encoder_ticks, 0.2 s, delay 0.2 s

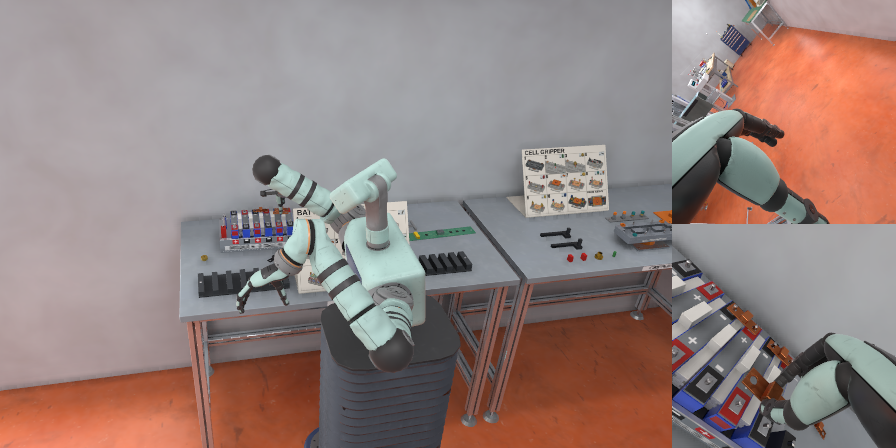R joints 129 35 122 123 -72 -26 -40, 235 -613 162, -1 0 -100, -12 -99 0, 8, tips 14 24 104, 13 52 105, 5 38 53. L joints 115 94 -54 109 145 -124 88, 400 300 456, 0 0 -100, -100 0 0, 81, tips 13 10 103, 18 -89 104, 3 -90 105. Torso joints 243. Base. Camera 496 1310 1287, -21 -83 -52, -97 22 4
3516,2442,3440,3453,1224,1756,1593,8,14,24,104,13,52,105,5,38,53,3359,3123,1430,3292,3695,636,3055,81,13,10,103,18,-89,104,3,-90,105,243,0,0,2048

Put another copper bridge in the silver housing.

3466,2425,3497,3431,1336,1738,1524,0,15,35,101,15,42,102,5,37,53,3359,3124,1431,3293,3696,636,3056,81,13,10,103,18,-89,104,3,-90,105,243,0,0,2048
